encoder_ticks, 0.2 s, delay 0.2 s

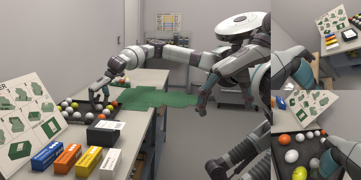R joints 139 51 -106 102 70 -55 48, 840 -205 40, 0 1 -100, 98 20 0, 22, tips 21 28 154, 22 87 155, 9 55 92. L joints 34 80 47 121 88 -100 24, 517 521 278, 0 0 -100, -100 0 0, 119, tips 21 14 152, 30 -130 154, 6 -130 154. Torso joints 287. Base. Camera 862 1070 494, -17 -95 -28, -98 17 1
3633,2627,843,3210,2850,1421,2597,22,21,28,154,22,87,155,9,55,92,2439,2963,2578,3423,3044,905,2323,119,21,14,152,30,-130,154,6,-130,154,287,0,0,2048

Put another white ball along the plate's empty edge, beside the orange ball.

3641,2632,852,3210,2863,1410,2587,6,22,38,151,23,77,153,9,54,88,2439,2962,2579,3424,3044,904,2323,119,21,14,152,30,-130,154,6,-130,154,287,0,0,2048
